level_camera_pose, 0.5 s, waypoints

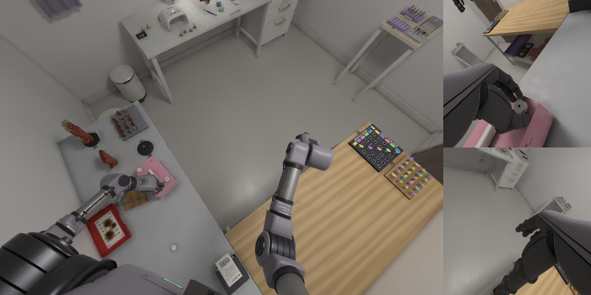R 336 737 279, 0 100 0, 38 0 93, 96, tips 15 -12 123, 26 105 124, 5 106 125, -16 106 122, -40 102 103. L -342 918 127, -1 100 0, -99 -1 -17, 32, tips 15 -23 124, 23 -70 125, 5 -70 125, -11 -40 66, -27 -37 59. Base. Camera 1052, 0 93 36, 100 0 0
R584684320500600500538500593096t500500500i500500500m500500500r500500500l500500500 L415730282499600500401499483032t500500500i500500500m500500500r500500500l500500500 B500500500

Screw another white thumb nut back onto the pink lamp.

L415730282500600500449500414032i500499499r500500499
